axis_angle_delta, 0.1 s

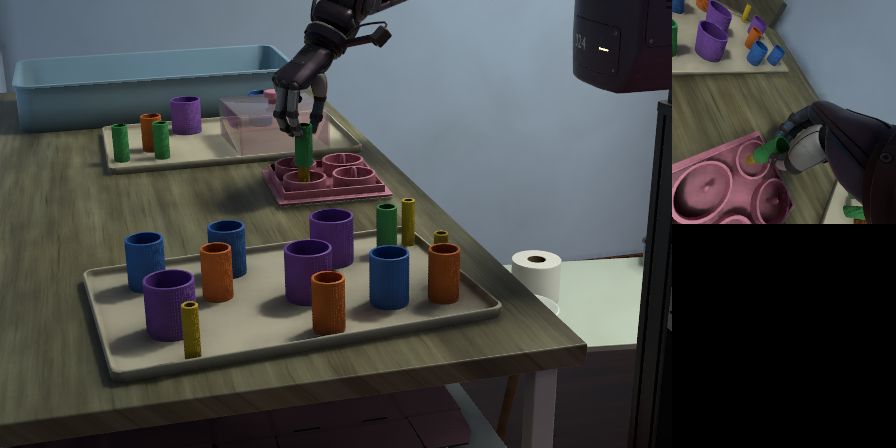R 451 -227 105, 3 0 -100, 88 47 2, 19, tips 13 23 104, 20 54 105, 5 54 105, -9 36 47, -18 35 43. Base. Camera 745 1162 475, -22 -91 -34, -97 24 -2

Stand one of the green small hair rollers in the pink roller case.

position: 0.0 0.0 -0.5; gripper: 0.4; thumb: 0.2 1.3 -0.3; index: -0.1 -0.6 -0.2; middle: 0.0 -0.6 -0.2; ring: 0.0 0.0 0.0; little: 0.0 0.0 0.0
base: 0.0 0.0 0.0
